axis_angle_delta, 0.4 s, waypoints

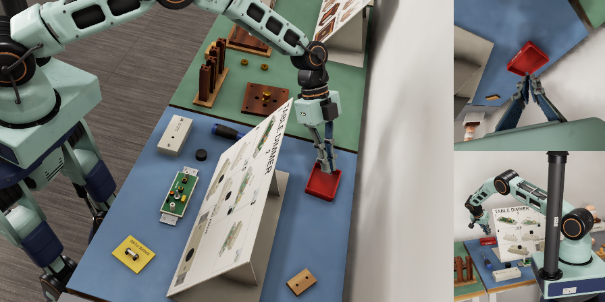R 682 308 930, 49 -30 -82, 50 87 -2, 5. Base. Camera 710 -442 1750, -25 61 -76, 89 46 7

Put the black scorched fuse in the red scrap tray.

position: 0.5 0.1 -2.5; rotation: 0.59 -0.53 0.61 1.0; gripper: 0.0
base: 0.0 0.0 0.0
